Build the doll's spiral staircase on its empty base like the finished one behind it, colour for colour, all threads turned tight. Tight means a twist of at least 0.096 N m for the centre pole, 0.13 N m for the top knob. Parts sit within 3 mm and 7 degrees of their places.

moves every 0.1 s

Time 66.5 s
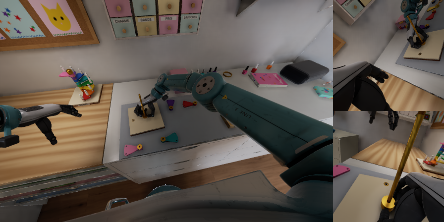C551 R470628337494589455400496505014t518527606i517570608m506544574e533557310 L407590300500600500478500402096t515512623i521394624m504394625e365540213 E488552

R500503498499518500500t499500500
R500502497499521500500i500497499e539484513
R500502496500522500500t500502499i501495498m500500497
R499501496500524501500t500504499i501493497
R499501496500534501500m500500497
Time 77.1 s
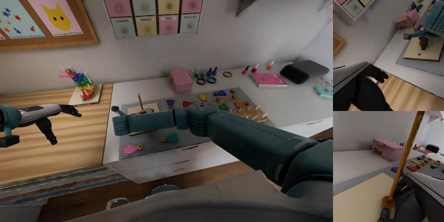C551 R469628338478589540583496556011t518528606i517565608m506545563e529575299 L407590300500600500478500402096t515512623i521394624m504394625e365540213 E488552

Ri501494497m500501499
R500501498t500501500i501497499m500500499
R500501498500499500500t500499500i500501500m500499500
R500501498500498500500m500499501
R500501499500495500500t499498500i499502500
R500501500500480500500t499497501i500502500e526508506
R500501501500461500500t498494502i499505500
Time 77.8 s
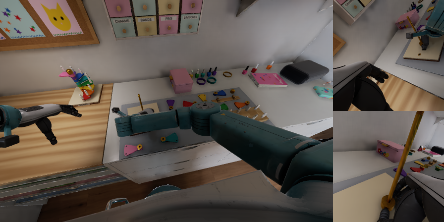C551 R469628338475589538579496562014t518527606i517568608m506544564e534576301 L407590300500600500478500402096t515512623i521394624m504394625e365540213 E488552

R501501501500450500500t498491501i499508499m500500505
R501501501500447500500t497490501i499507499m500499507e560482521
R500502500500447500500t497492500i500503499m500499507
R500502500500447500500m500500506e545468516
R501503500500448500500i500498500m500500502e530461515
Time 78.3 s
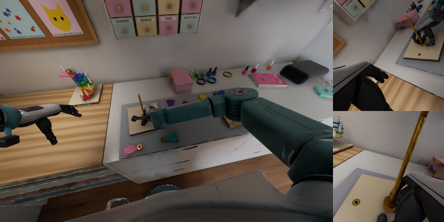C551 R468628337454589505501495600027t519518607i516575607m506543570e562567311 L406591300500600500478500402096t515512623i521394624m504394625e365541214 E488552

R500503500499450500500t497498499m500500503
R499504499499455500500t497499499m500501503
R498503499500461501500t497500499m500501504
R498503501501466501500e447447505
R497502502501466501500t498501499m499501505e446471498
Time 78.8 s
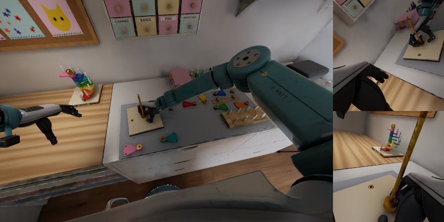C551 R468628336466589469425495566027t517517607i516574607m507543571e553540317 L406591300499600500478500402096t515512623i521394624m504394625e365541214 E488552

R498502501500463500500m499501505e458501494
R499502499499461499500t499501499m499501506e468524492
R501503498499472498500t501501499
R501504498500488498500t501502500m500501505
R501504498500497499500t501501500
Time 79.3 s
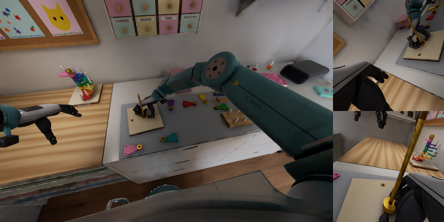C551 R468627336486589457402495521024t516519606i516574607m506543574e539544314 L407590300500600500478500402096t515512623i521394624m504394625e365540213 E488552

hold
R500504498i500499500m500501503
R499504498t500504500i500495500m500500501
Rm501500500e502506500
R499504498499501500500i500495500
Rt501503500i501495500m500500501
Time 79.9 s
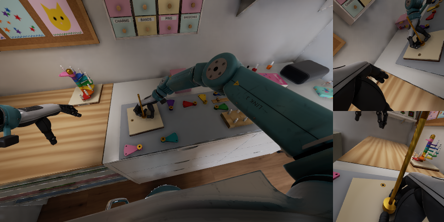C551 R468627336486589457402495522018t516523606i517569607m507543573e539545314 L407590300500600500478500402096t515512623i521394624m504394625e365540213 E488552

Rt501503500i501495500
R501503498499501500500i500501500e505503500
R501503498499502500500t500503500i500501500e507503501
R501503498500504500500t500503500e508500502
R500503499500516500500t500504500
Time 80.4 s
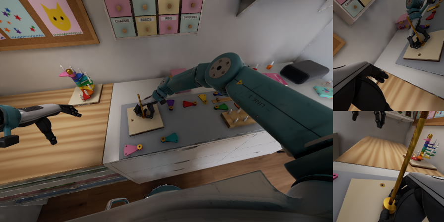C551 R468627336485589457403495524014t517527606i517568608m506543572e542545314 L407590300500600500478500402096t515512623i521394624m504394625e365540213 E488552

R501503498499532500500t500500499i500498500
R502503498499542500500t500503499i500496499m500500499
R502503498499544500500t500505498i501493497m500500497
R502503497499544499500t500506498
R502502497499544500500t500507498i501493497m500500497e518528497
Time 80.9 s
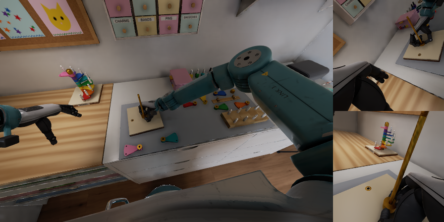C551 R467628337460589477442495582011t517529606i517566607m506544570e558544316 L407590300500600500478500402096t515512623i521394624m504394625e365540213 E488552

R502501497500545500500m500500497
R502501497500545500500t501505499m500500497e487528495
R501501498500545500500m500500497
R500501498500545500500m500500497e470537487
R500501498500545500500m500500497e467544480
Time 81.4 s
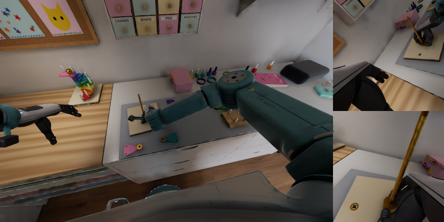C551 R467628337456589513519496598011t518529606i517566607m506544565e551560313 L407590300500600500478500402096t515512623i521394624m504394625e365540213 E488552

R500501498500545500500t500505498m500501498
R500501498501545500500e454532473
R499500498501544500500e452532466
R500501498500532500500
R501501498500515500500e482510485
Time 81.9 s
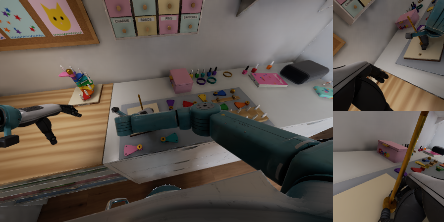C551 R468628338474589538578496562011t517529606i517566607m506545563e530576299 L407590300500600500478500402096t515512623i521394624m504394625e365540213 E488552

hold
hold
R500501499i501494498m500500499
R500501499500499500500t500502499i500497499
R500501500500498500500t500499500i500501500m500500501
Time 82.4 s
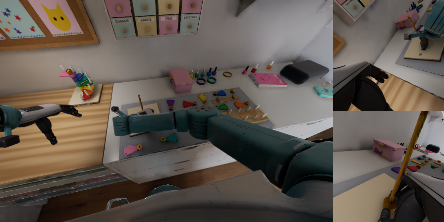C551 R468628338477589540582496557011t517529605i517566607m506545563e529577298 L407590300500600500478500402096t515512623i521394624m504394625e365540213 E488552

R500501500500494500500m500500501
R500501501501477500500t500498500i500502500
R501501502500458500500t499497501i500502500e551492524
R501501501500449500500t499495502i500503500
R502501501500447500500t498491502i499505500m500499505e560479522
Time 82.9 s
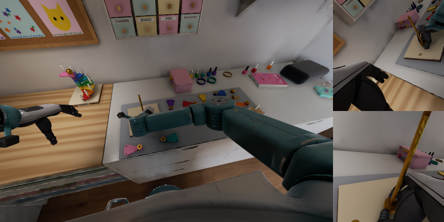C551 R468628338460589524544495590016t519526606i517569608m506545564e547574306 L406590300500600500478500402096t515512623i521394624m504394625e365540213 E488552

R501501501500447500500t497491502m500500506
R501502500499447500500t496491501m500500506e544470513
R501503499499448500500t496494500m500500506
R501503499500451500500i500501500m500499504e508457514
R500503500500458500500m500499505
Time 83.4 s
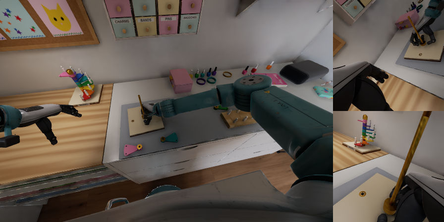C551 R467628336458589482454496589026t518517607i516573608m506544570e565557314 L406590300500600500478500402096t515512623i521394624m504394625e365541214 E488552

R499503501500466501500m500500505
R499503502500471501500t498499499
R499502503501473501500t498500499m500501505e450468498
R499502503501472500500t499501499m500501506e465496496
R500502501500470500500t499502499m500501505
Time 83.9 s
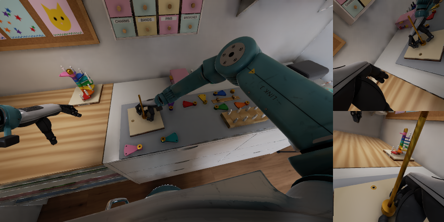C551 R467627336472589463414494551027t516517607i516574608m506543574e545538316 L407590300500600500478500402096t515512623i521394624m504394625e365540214 E488552

R501503499499470499500t500502499
R500502499499476499500e483527494
R500502498500487499500t500501499
Rt501501500
Rm499500500
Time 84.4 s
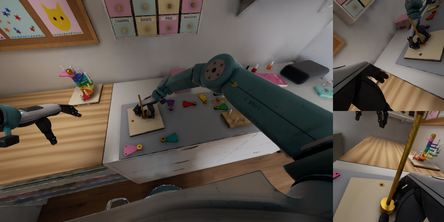C551 R468628336487589456402496521024t517520606i516574608m506544577e538545313 L407590300500600500478500402096t515512623i521394624m504394625e365540213 E488552

Rt500500501
R501502498t500503501i501495500m500500498
R502502496500501500500t500504501
R503501495i500495500
Rt499504500i500495500e508501502
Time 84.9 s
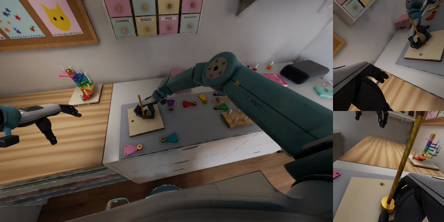C551 R469628335486589457402496522019t517523606i517569608m506544575e540544314 L407590300500600500478500402096t515512623i521394624m504394625e365540213 E488552

R500502496499501500500i500495500
Rt500502500i501495500
R500502497500501500500t500502500i500501500
R500502497500503500500t501503500e509501502
R500502498500512501500t500499500i500498499e516495504
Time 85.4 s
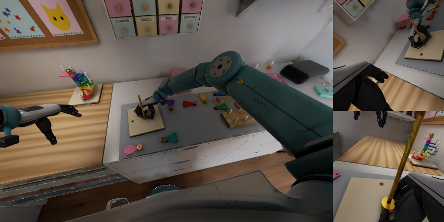C551 R469628335485589457403496525014t517526606i517567608m506544574e542544315 L407590300500600500478500402096t515512623i521394624m504394625e365540213 E488552

R500502498500527501500t500502499i501494498m500500499
R501502498500539500500t500505498i501492497m500500497
R501502497500544500500t500506499i501493497
R500502497500544500500i501493497m500500497
R500501497500544500500t501505500m500500497e523529497
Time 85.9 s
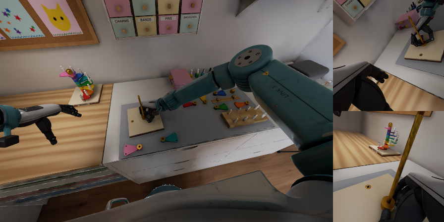C551 R468628335462589475438496579012t516528605i518565608m506544571e558543317 L406590300500600500478500402096t515512623i521394624m504394625e365540213 E488552

R500501498500545500500m500500497
R500502498500545501500m500500497e491531494
R500502499500545501500
R498501499501545501500i501492497m500500497e469535489
R499501499501545500500e464540484
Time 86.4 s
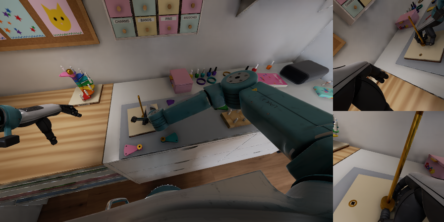C551 R469628336455589510514496599011t517528606i517565608m506544567e553559313 L406590300500600500478500402096t515512623i521394624m504394625e365540214 E488552

R499501500501545500500e460542477
R499502500501545500500t501505498m500500497
R499502501501545500500e450529469
R500502501500537499500
R501502501500521499500
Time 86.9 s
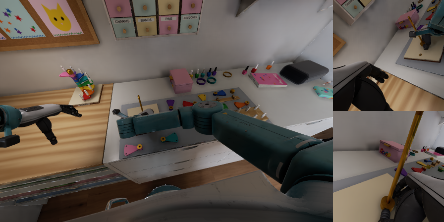C551 R469628336475589538579496561011t517528606i517565608m506544563e532575300 L407591300500600500478500402096t515512623i521394624m504394625e365541214 E488552

hold
hold
hold
Rt500503499i501496498
R501502502501500499500t500501500i500499500
R502502502501498499500t500499500i500501500
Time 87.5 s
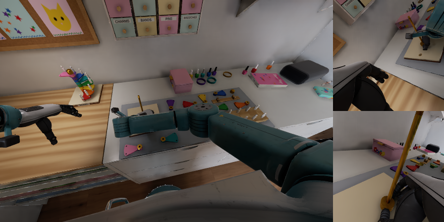C551 R469628336477589540582496557011t517528606i517565608m506544563e530576299 L407591300500600500478500402096t515512623i521394624m504394625e365540214 E488552

R502502502500494500500t500498500i500501500e509504502
R502502503500477500500t499497500i500502499e531507509
R502501503500459500500t499496501i500503500
R502501502500450500500t498491502i499509499m500499504
R501501502500447500500t497491502i499507500m500500506e560480520
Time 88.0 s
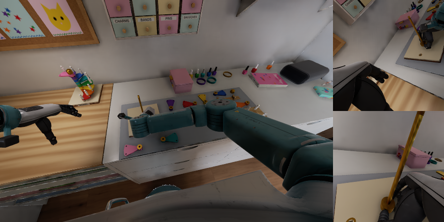C551 R469628336460589524544496590018t518523606i517570608m506544563e548575305 L406590300500600500478500402096t515512623i521394624m504394625e365540213 E488552

R500502501500446500500t497492501m500500506
R501502500500447500500t496494500i500501500m500500506e543466515
R501503499500449500500m500500506e527459515
R501504500500451500500t496497499
R501504500500456500500
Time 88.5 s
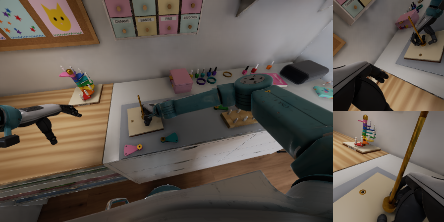C551 R468628335457589486462496592027t518517607i517574608m506543572e565557314 L406590300500600500478500402096t515512623i521394624m504394625e365540214 E488552

R500504501500462501500t496498499m500500503
R499503503501465501500t496499499e446451505
R499502504501463501500m500501504e447476497
R500502502500460500500t496501499e458506493
R501503500500463499500m499501503
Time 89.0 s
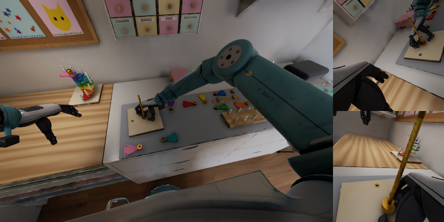C551 R468627335474589461411494546027t516516607i517574608m506543574e544540315 L407590300500600500478500402096t515512623i521394624m504394625e366540214 E488552

R502503499500478498500t498501499
R501503499500492499500
Rt500501499
hold
R500503498t500503500i500496500m501500500e503504501
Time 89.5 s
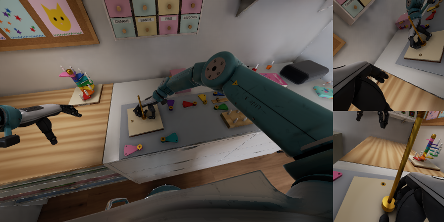C551 R469628335487589456402496521025t515519606i517574608m506544575e538544314 L407591300500600500478500402096t515512623i521394624m504394625e365540214 E488552

R499503497t501504501i500495500e504504501
R498503496500501500500i500495500e504503501
Ri501495500e504502501
Rt501502500i501495500
R499503497499501500500t500502500i500500499
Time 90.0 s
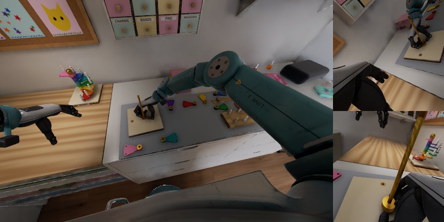C551 R469628335486589457403496522019t517522606i517568608m507544574e540544314 L407590300500600500478500402096t515512623i521394624m504394625e365540213 E488552

Rt500504500i500501499
R500502497500503500500t500504500e508502502
R499502497500509501500t500505500e514497503
R500502497500523501500t500504500
R500503496500537500500t500503500
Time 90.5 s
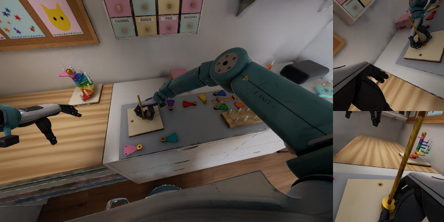C551 R468628335478589460408495539015t517527606i517569607m507544573e546542316 L406590300500600500478500402096t515512623i521394624m504394625e365540213 E488552

R501503496500543500500t500499500i500498500m500500501
R501503496499544500500t500502499i500496499m500500498
R500503496499544500500t500504498i501494498m500500497e526531497
R501502496500545500500t500505498m500500497e511534495
R500502497500545500500t501506499i501494498m500500497e494533494
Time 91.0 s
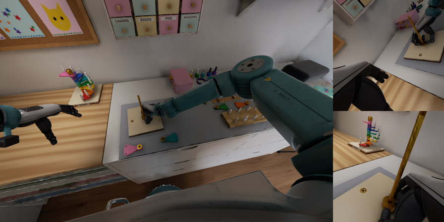C551 R468628335456589487464496593012t517529605i517567607m507544571e561550316 L407590300500600500478500402096t515512623i521394624m504394625e365540213 E488552

R500501498500545501500i501493498m500500497
R499501498501545501500m500500497
R499501498501545500500m500500497e463535485
R499502498500545500500m500500497
R499502499500545500500
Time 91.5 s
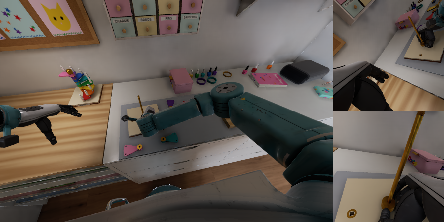C551 R468628336460589523542496590012t517529606i517567608m507544566e546566309 L406590300500600500478500402096t515512623i521394624m504394625e365540213 E488552

R498501499501545500500m500500497e451530470
R499501499501540499500e456530466
R500502499500524499500
R501502499
hold
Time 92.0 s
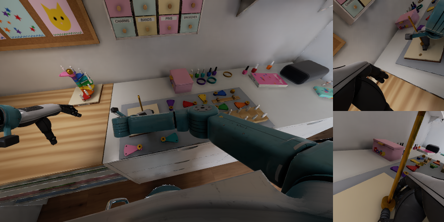C551 R469628336477589540582496557012t518528606i518566608m507544563e529576298 L407590300500600500478500402096t515512623i521394624m504394625e365540213 E488552

hold
Rt500504499i501496498
R501501500501499500500t500501500i500499500
R501501500500498500500t500499500i500501500
R501501500500494500500t500498500i500502500
R501502501500477500500t499497500e530505509
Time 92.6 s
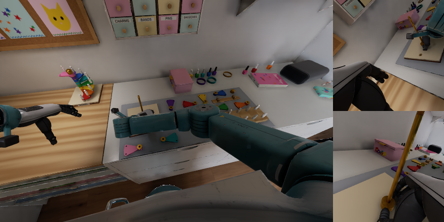C551 R469628336475589539580496560014t518528605i518568608m507544563e531576299 L407590300500600500478500402096t515512623i521394624m504394625e365540213 E488552

R501501502500459500500t499497501i500503500
R501501501500450500500t498492502i499506500m500499503
R501501501501447500500t497492502m500500506
R500502501500447500500t496492501m500500506e555475517
R500502500500447500500t496494500m500500506e543465517
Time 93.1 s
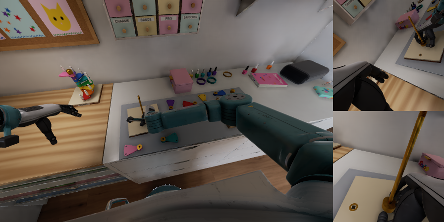C551 R468628336455589507507495600024t519520606i517574608m507544568e559571309 L407590300500600500478500402096t515512623i521394624m504394625e365540213 E488552

R501503500500448500500t496495500m500500505e528459515
R502503500499451500500t495497500m500500504
R501503500499457500500
R499504501500463501500m499500503
R498503503501467501500t497499500m499501504e447450506
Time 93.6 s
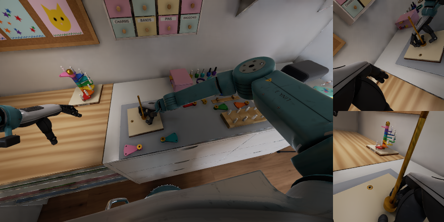C551 R468628334464589471431496573027t517517607i517574608m507543571e559545316 L406591300500600500478500402096t515512623i521394624m504394625e365541214 E488552

R498502503501466501500t497500500
R499503502501462500500m500501505e457502494
R500503501500461500500t498502499e469525492
R502504499500475498500
R501504499500490498500t500502499m500501504
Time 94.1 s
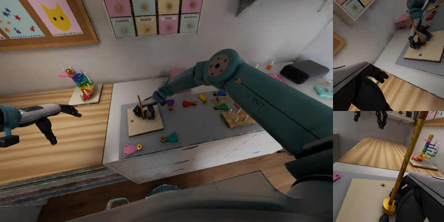C551 R468627334485589457403495522026t515518606i517574608m506543574e539543314 L407590300500600500478500402096t515512623i521394624m504394625e365540213 E488552

Rt502501500
hold
R500504499t501501501i500497500m500500502
Rt500504501i500495500m500500501
R500504499499501500500t500504500i500495500e505505500
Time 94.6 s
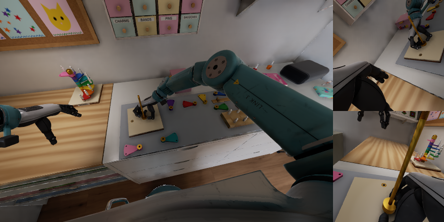C551 R469627334487589457402495520023t516520607i517572608m506544574e539543314 L407590300500600500478500402096t515512623i521394624m504394625e365540214 E488552

Ri501495500m500500501e506506500
R501504499499501500500i501495500m500500501
Rt501503500i501495500
R501503499500501500500i500500499e505503501
Rt501504500i500501499e506504501
